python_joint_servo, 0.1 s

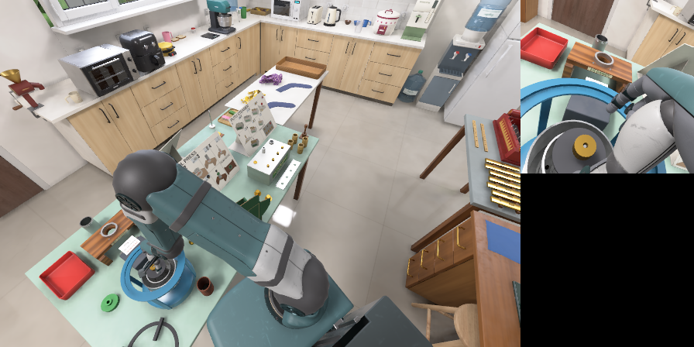R joints -36 48 123 -32 28, 451 318 260, -7 30 -95, 97 24 0, 55, tips 17 -2 124, 16 92 126, 7 43 71. Torso joints 894. Base. Camera 5 131 1063, 55 -36 -76, -55 -84 0
arm.servo_j([-0.625, 0.832, 2.155, -0.554, 0.489])
arm.gripper.move(0.055)
arm.move_thumb(0.017, -0.002, 0.124)
arm.move_index(0.016, 0.092, 0.126)
arm.move_middle(0.007, 0.043, 0.071)
torso.move(0.894)
base.move(0.000, 0.000, 0.000)

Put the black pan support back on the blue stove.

arm.servo_j([-0.695, 0.784, 2.230, -0.583, 0.477])
arm.gripper.move(0.058)
arm.move_thumb(0.015, -0.003, 0.124)
arm.move_index(0.015, 0.096, 0.125)
arm.move_middle(0.007, 0.044, 0.073)
